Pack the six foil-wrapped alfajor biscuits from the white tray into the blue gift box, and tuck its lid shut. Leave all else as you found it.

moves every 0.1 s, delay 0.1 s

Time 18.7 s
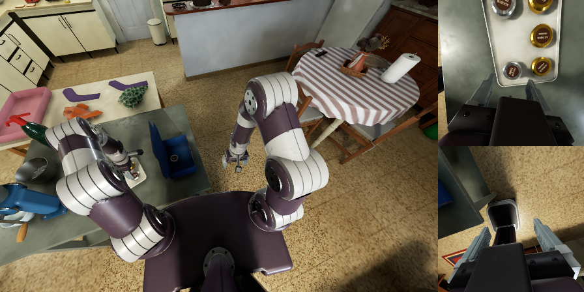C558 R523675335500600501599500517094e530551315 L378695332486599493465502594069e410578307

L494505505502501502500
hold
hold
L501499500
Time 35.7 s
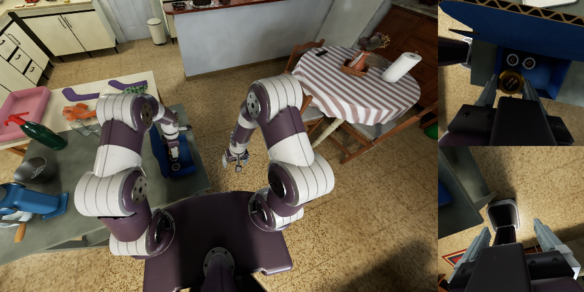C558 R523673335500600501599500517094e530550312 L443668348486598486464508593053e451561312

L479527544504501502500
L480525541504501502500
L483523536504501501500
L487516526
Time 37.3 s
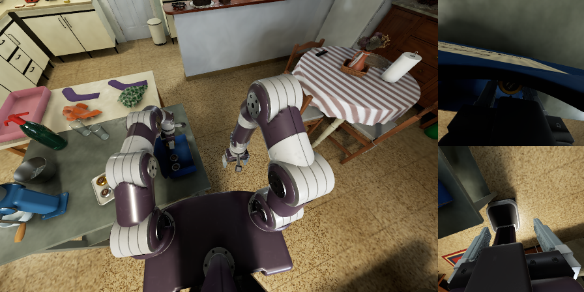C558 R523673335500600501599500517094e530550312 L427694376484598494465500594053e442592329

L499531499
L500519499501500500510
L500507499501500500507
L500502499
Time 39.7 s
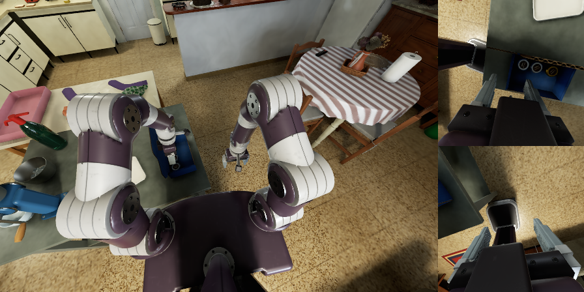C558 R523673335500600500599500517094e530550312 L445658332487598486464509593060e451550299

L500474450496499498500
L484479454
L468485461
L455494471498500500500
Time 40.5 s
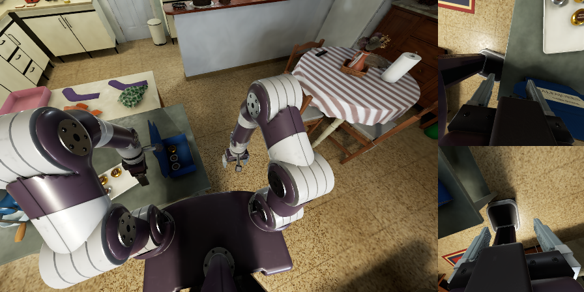C558 R523673335500600501599500517094e530550312 L421651307490598482463513592069e444540277

L449523511502501503500
L451526515502501503500
L453528518502501503500
L454529519503501503500
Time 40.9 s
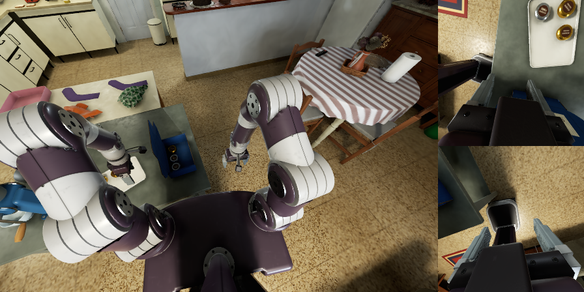C558 R523673335500600501599500517094e531550312 L400661312489598484463511592069e431547287

L454529520
L455528519503500502500
L455528519503500502500
L454528519504501503500
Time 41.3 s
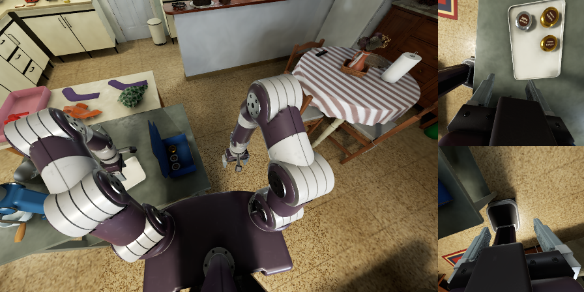C558 R523673335500600501599500517094e531550312 L381673320487598487463508593069e417559296

L455528519
L455528520503501502500
L456528520503501502500
L459527518503501502500
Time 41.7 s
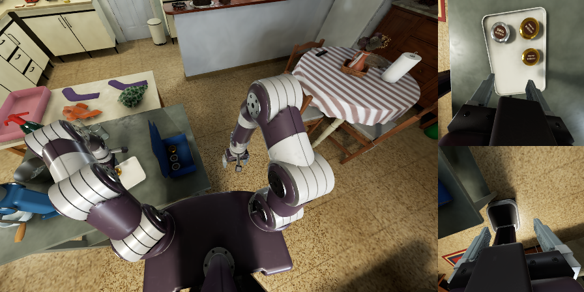C558 R523673335500600501599500517094e531550312 L363686329486599490464504593069e405575302

Re500500499 L463524516503500502500e477533510
L472517512503500502500
L483510507
L493504503
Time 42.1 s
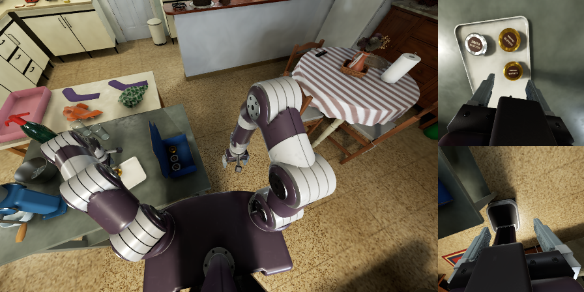C558 R523674335500600501599500517094e531551311 L349696335485599493465501594069e396590305

L498500501
hold
hold
L500505500
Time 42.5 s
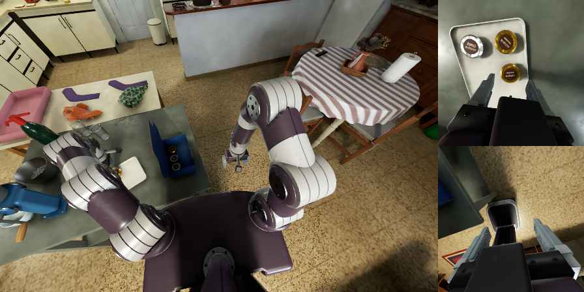C558 R523674335500600501599500517094e531551312 L348696335484599494465501594069e395592306

L501512500
L501522500
L500529500500500501496
L500526500
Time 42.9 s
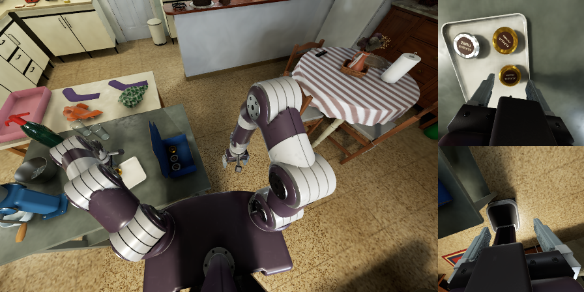C558 R523674335500600501599500517094e531551312 L348702336484599493465501594069e394597306

L501518500501500501496
L501508500
L501502499500500500496
L501498499
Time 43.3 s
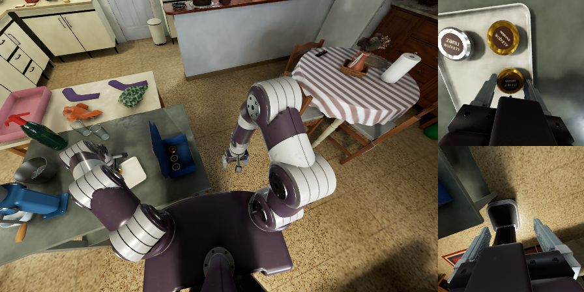C558 R523674335500600501599500517094e531551312 L348710336484598494465500594056e394604307

L501498499500500500496
hold
L501498499500500500496
L501497499
L501492499500501500496
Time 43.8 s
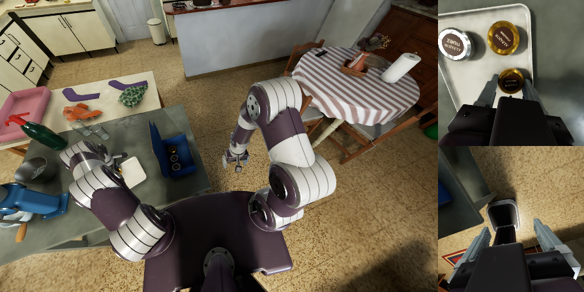C558 R523674335500600501599500517094e531551312 L348710336484598493465500594053e393604307

L502484499
L504470498
L508457496
L518452490499499499500
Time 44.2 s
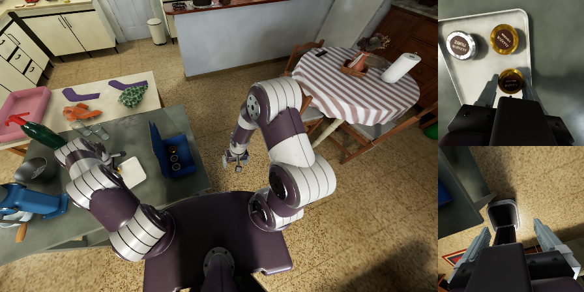C558 R523674335500600501599500517094e531551311 L348704336484598494465500594053e394598306

L528454484
L537460480497499498500
L543466477
L545470475496500498500
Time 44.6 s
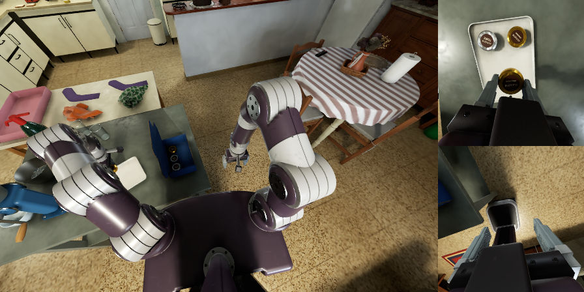C558 R523674335500600500599500517094e531551312 L358686330484598493465501594053e401577303

L545470475
L546470474497499498500
L546469474497499498500
L546470474496499498500
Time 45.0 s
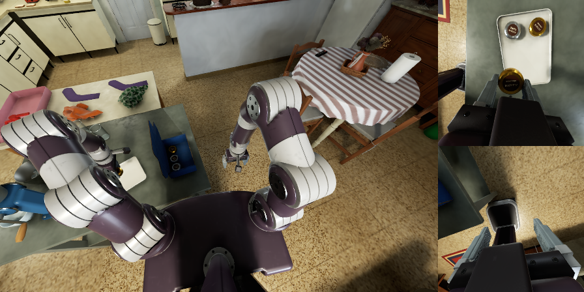C558 R523674335500600500599500517094e531551312 L374675321485598490465504594053e412560297

L546470475496499498500
L546471476497499498500
L547471477497499498500
L550473480497500498500
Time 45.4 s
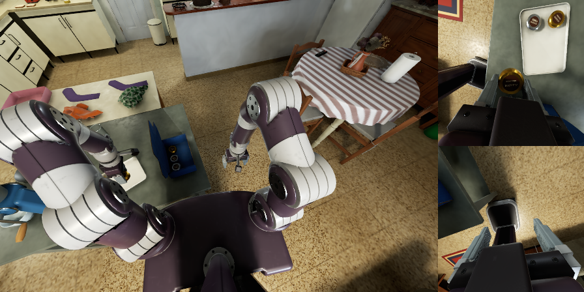C558 R523674335500600500599500517094e531552312 L395661310486598486464508593053e426547288

L553475485497500498500
L555480493
L557485500498499498500
L557491507
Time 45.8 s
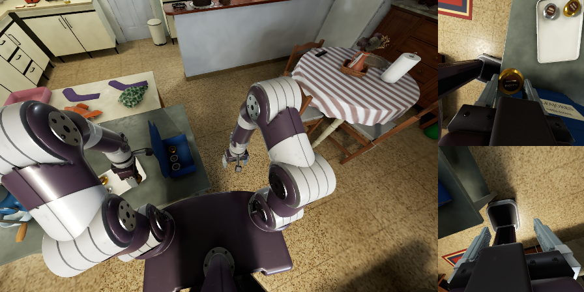C558 R523674335500600501599500517094e530552312 L413652305487598483464511593053e441539278

L557496514
L553503522
L548510530501500498500
L537518538502500498500
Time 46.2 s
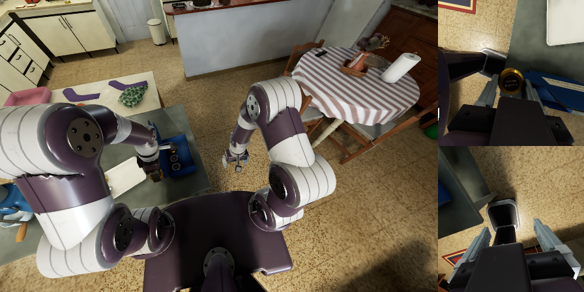C558 R523674335500600501599500517094e530552312 L438649310487597481463513592053e449538280

L525525544503500499500
L512530546504500500500
L504533547505501501500
L499534547505501501500
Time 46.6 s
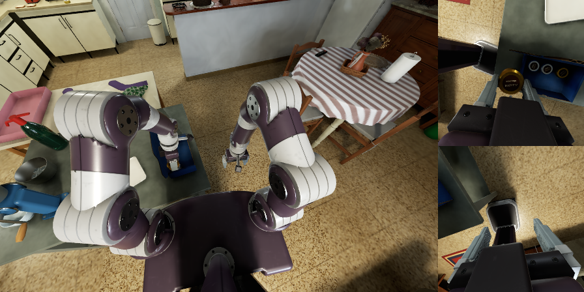C558 R522674335500600501599500517094e530551312 L449659327487598483464511593053e454547296

L497534547505501501500
L496535547505501501500
L496534546505501501500
L496532543505500501500
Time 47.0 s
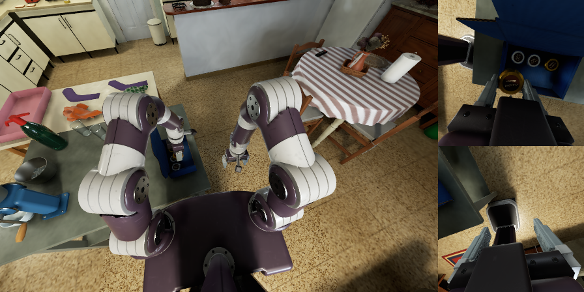C558 R523674335500600501599500517094e530551312 L448674347485598488465506593053e454561313

L496528539505500501500
L497520528
L499512517503501501500
L500506508
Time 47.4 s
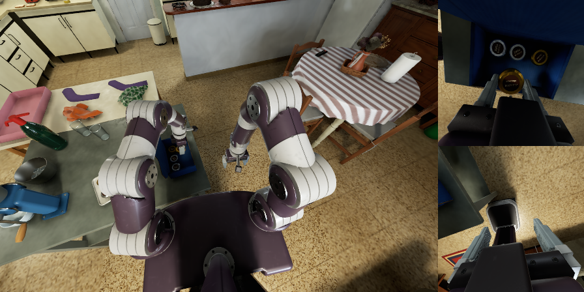C558 R523674334500600501599500517094e530551311 L447685361484598492465502594053e454575322

hold
hold
hold
L499504502
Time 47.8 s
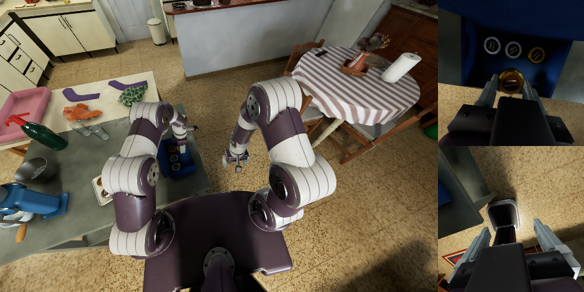C558 R523674334500600501599500517094e530551311 L447687365484598495465499594053e454577324

L498511504499500500500
L498525504
L498536502
L499542500
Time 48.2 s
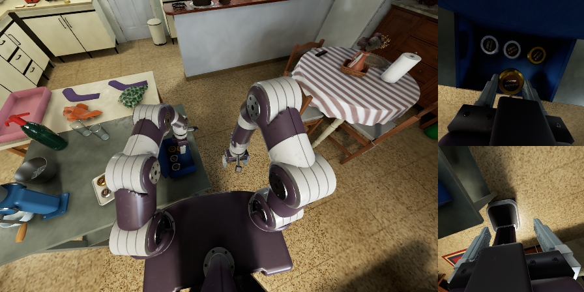C558 R523674335500600501599500517094e530551312 L446692366484598493465501594053e454582326

L500541499
L501531499
L501519499501500500510
L500508499501500500507
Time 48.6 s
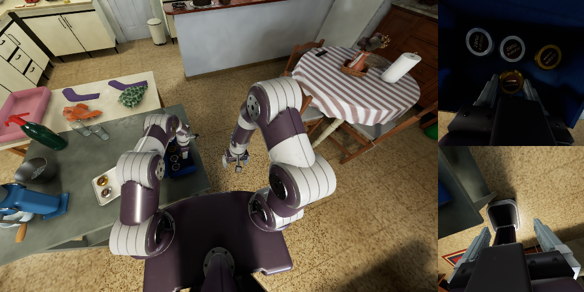C558 R523674334500600501599500517094e530551311 L446709366484598493465501594053e454596330

hold
hold
hold
hold
L500492500
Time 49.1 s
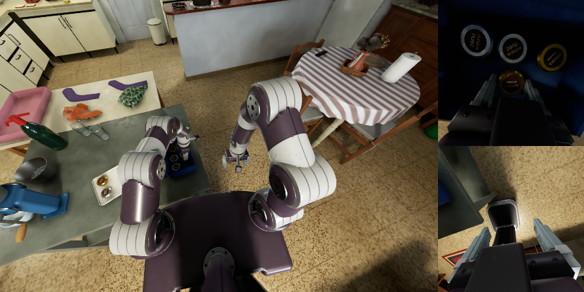C558 R523674334500600501599500517094e530551311 L446711366484598494465500594060e454598330

L500484500
L500470499
L500458497
L501450490
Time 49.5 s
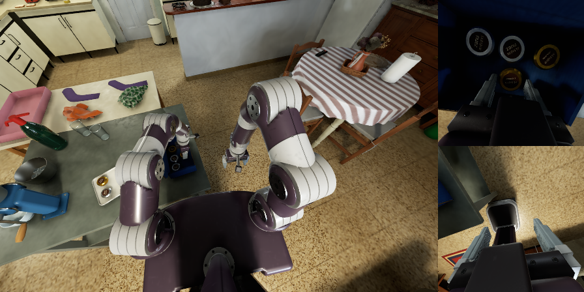C558 R523674334500600500599500517094e530551311 L446705366483598494466500594060e454592329

L502448481498500499500
L504453469497499499500
L504460459496499499500
L505466451496499499500
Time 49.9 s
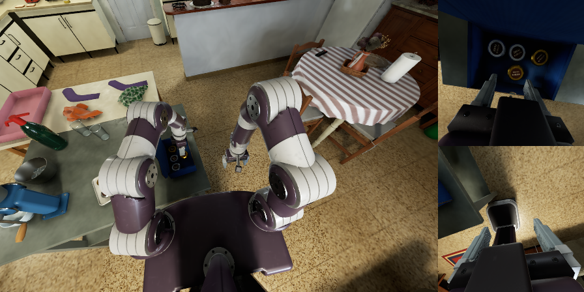C558 R523674334500600500599500517094e530551311 L447684360484599493465501594060e454573321

L506469448496499499500
L506470447495499498500
L505471447495499498500
L504471448495499499500
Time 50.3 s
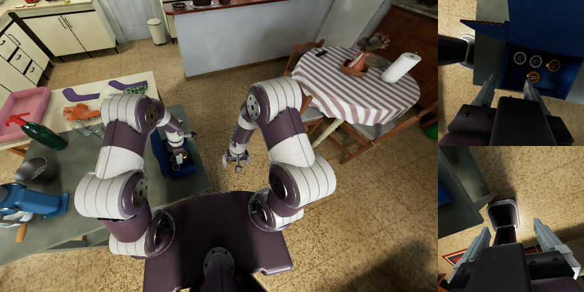C558 R523674335500600500599500517094e530551312 L449671339486598489465505593060e454557307

L501472447495499499509
L492474448496499499500
L482477450496499499500
L468484458
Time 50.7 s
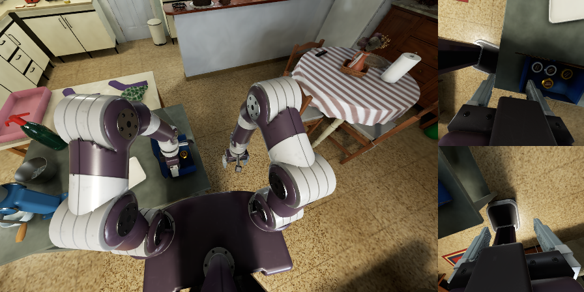C558 R522674335500600500599500517094e530552312 L448660318488598485464510593069e453545290

L456492466
L447500475
L445506483499499501500
L444512488
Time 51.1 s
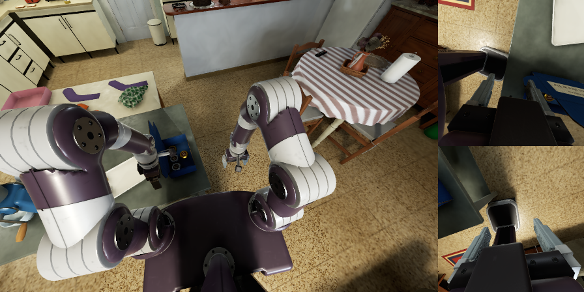C558 R523674335500600501599500517094e530552312 L432656304490598483464512592069e446540280

L445516491500498502500
L445521495502497503500
L446523499502497503500
L447525501502498503500
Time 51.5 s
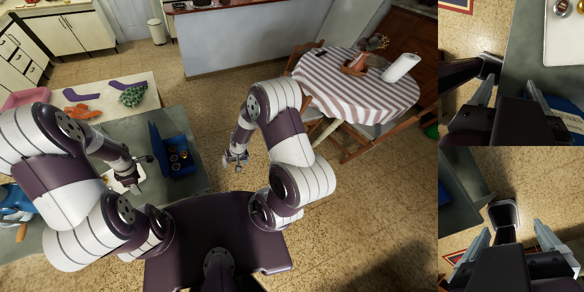C558 R523674335500600501599500517094e531551312 L409663301490598483461512591069e433545284

L448527502502498503500
L449528502503497503500
L449527502503497503500
L448527502503497503500
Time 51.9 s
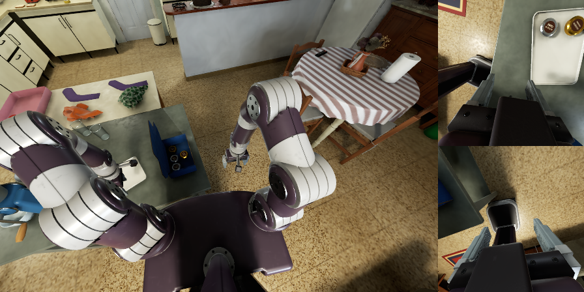C558 R523674335500600501599500517094e531551312 L388674302489598486457508590069e416555289

L448527503503497503500
L449527503503497503500
L449527502502497503500
L453525502502498503500
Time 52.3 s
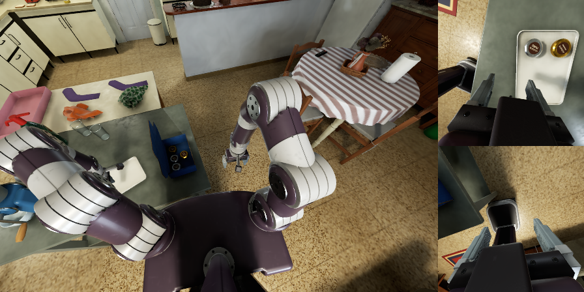C558 R523674335500600501599500517094e531551312 L367686303488599489453504588069e401569290

L457523502503498503500
L469516501
L481510500501499502500
L491503500
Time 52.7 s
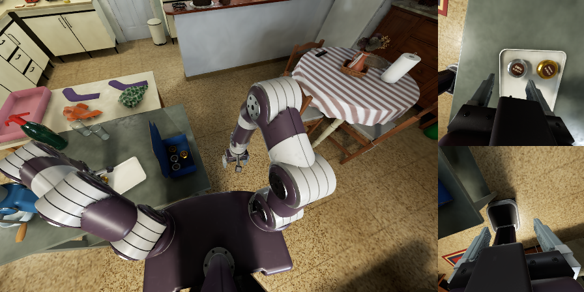C558 R523674335500600501599500517094e531551312 L350696304487599491450501587069e392581290

hold
hold
hold
L499505501
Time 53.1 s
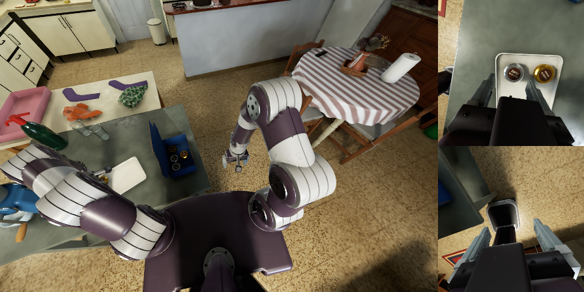C558 R523674335500600501599500517094e531551312 L347697305486599491450501586069e390583290

L497512502
L495522504
L495528504501500500496
L498525502
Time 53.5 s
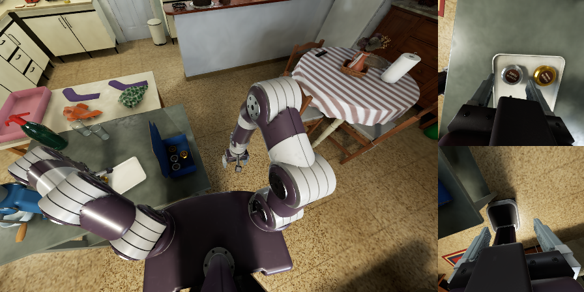C558 R523674335500600501599500517094e531551312 L346700306486599491450501586069e389589291

L500517500500500501496
L501507499
L501502499500500501496
L501499499
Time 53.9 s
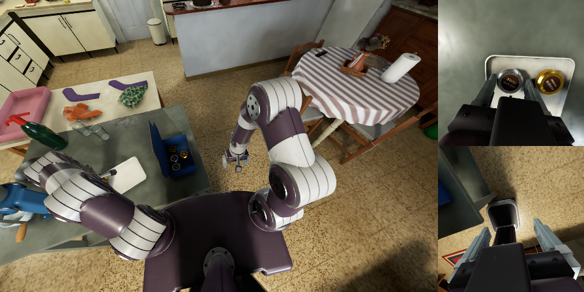C558 R523674335500600501599500517094e531551312 L345710306486599491450501587061e387596292

L501499499501500500496
hold
L501499499500500500496
hold
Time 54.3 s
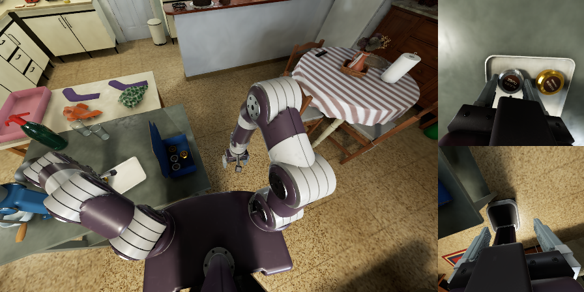C558 R523674335500600501599500517094e531551312 L345710306485599492450500586054e387596292

L501499500500500500496
hold
L501498500
L501492499
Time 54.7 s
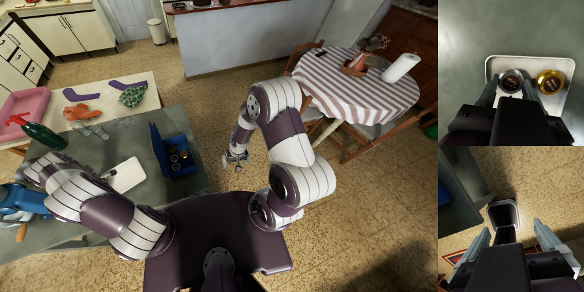C558 R523674335500600501599500517094e531551312 L345710306485599491450500586053e387596292

L502483499500500500506
L504470499
L508459500
L518454500499501499500
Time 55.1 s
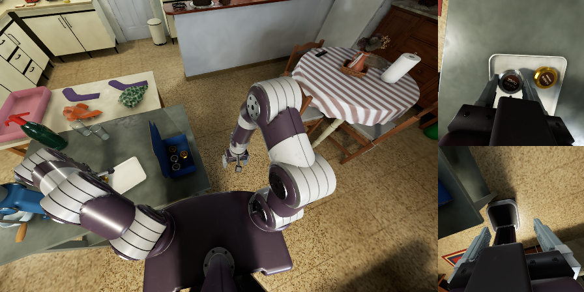C558 R523674335500600501599500517094e531551312 L346702306485599492450500586053e389590291

L530454499498502499500
L541460498497502498500
L547466498497502498500
L550470497497502498500
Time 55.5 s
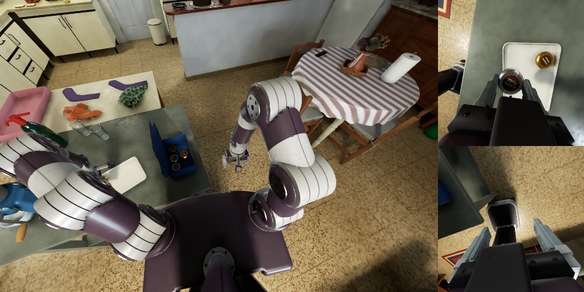C558 R523674335500600501599500517094e531552312 L359684306485598490452502588053e398572291

L551471497498503498500
L551470498498503497500
L551470498497503497500
L551471498497502498500
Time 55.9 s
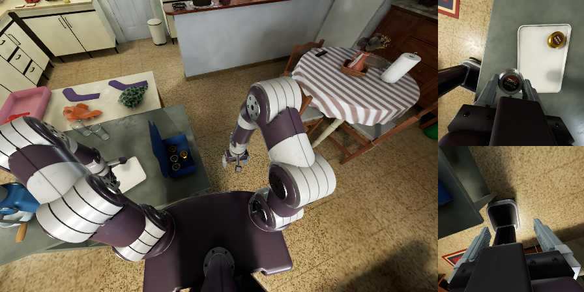C558 R523674335500600501599500517094e531552312 L379672306486598487456505590053e412558289

L551471498497502498500
L552470497497503498500
L552471498498503497500
L553473500498502497500
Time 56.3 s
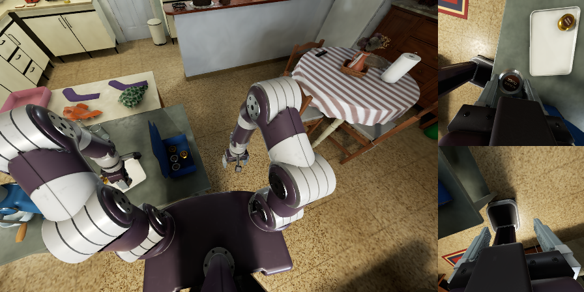C558 R523674335500600500599500517094e531552312 L400660305486598484460509591053e428547285

L553476502498502498500
L555479505498502498500
Re500500499 L555484508498501497500e522488496
L555489512
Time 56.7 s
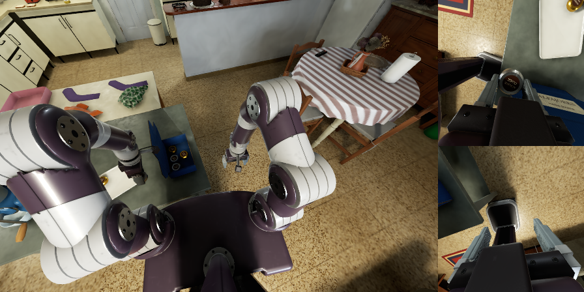C558 R523674335500600501599500517094e530552312 L421651307487598482463512592053e442540278

L554495517
L550503526
L542510535501501499500
L528518543502501499500
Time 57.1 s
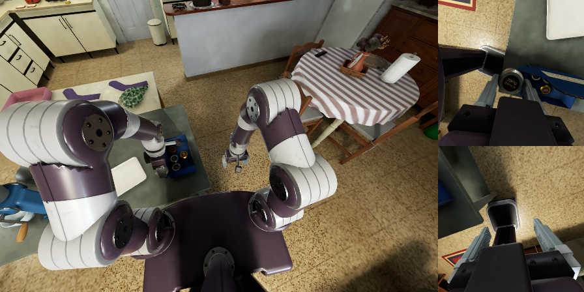C558 R523675335500600501599500517094e530552312 L440650314487597481463513592053e450540282

L514523548503500499500
L503526550504500500500
L496527550504501501500
L493527550505501501500
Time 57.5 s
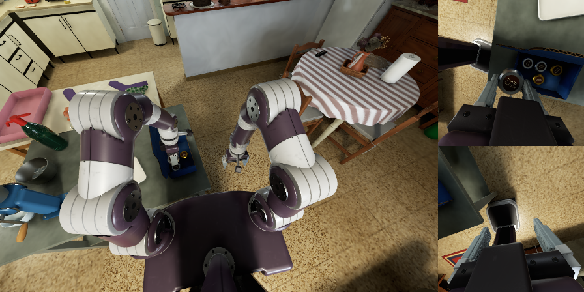C558 R523675335500600501599500517094e530552311 L447661335487598483464511592053e453549299

L492528550
L492528550504500501500
L492528550505501501500
L492528550505501501500
